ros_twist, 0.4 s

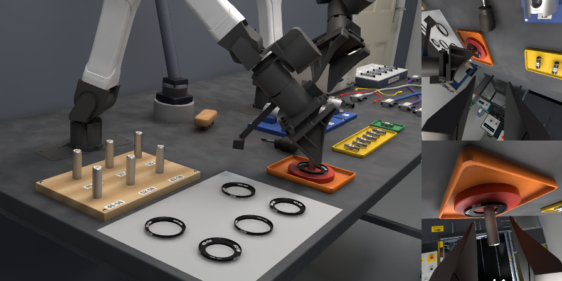R 437 -47 44, 51 54 -67, -72 69 0, 50. L 328 138 145, 43 -57 -71, 36 82 -44, 45. Camera 940 -905 378, -63 71 -31, 73 68 8

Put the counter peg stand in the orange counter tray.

right_twist: {linear: {x: -0.051, y: -0.059, z: 0.131}, angular: {x: 0.02, y: -0.04, z: 0.00}}
right_gripper: {position: 0.050}
left_twist: {linear: {x: 0.000, y: 0.000, z: 0.000}, angular: {x: 0.00, y: 0.00, z: 0.00}}
left_gripper: {position: 0.045}
